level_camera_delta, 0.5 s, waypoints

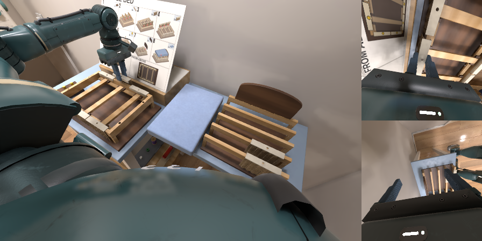R 490 116 233, 0 100 0, -52 0 -86, 110. L -253 360 528, -5 100 -6, -53 -8 -84, 20. Base. Head 31 52. Camera 466, 0 78 62, 100 0 0

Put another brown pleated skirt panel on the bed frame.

R500500500 L498508496500500500480 B500500500
